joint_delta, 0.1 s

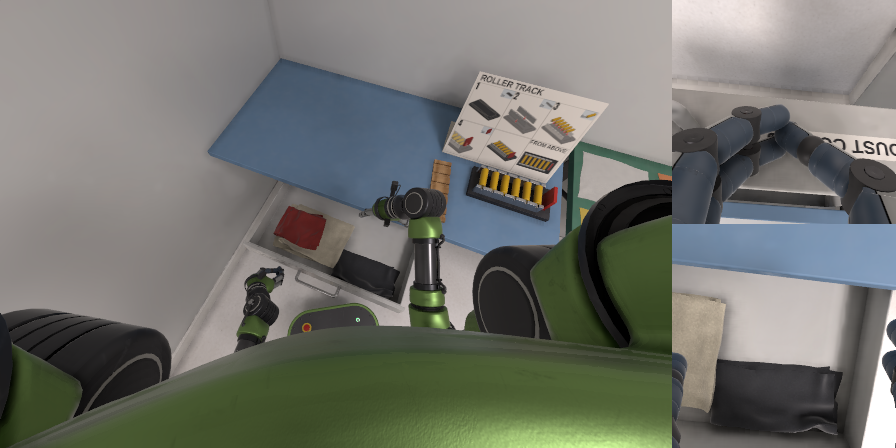R joints 7 -17 130 33 -90 104, 411 -217 923, 22 -14 -96, -34 -94 5, 126, tips 0 -75 146, 12 74 147, -12 74 147. L joints -18 -36 103 -58 -37 -50, 339 175 741, 52 -32 -79, 52 86 -1, 0, tips 0 3 144, 12 -5 146, -12 -5 146. Torso joints 672. Base. Head -9 66. Camera 90 -9 1654, 40 -6 -91, -15 -99 0

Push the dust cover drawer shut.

R499500500499500501500t500501500i500499500m500499500 L504501499501502496500t500500500i500500500m500501500 B500500500
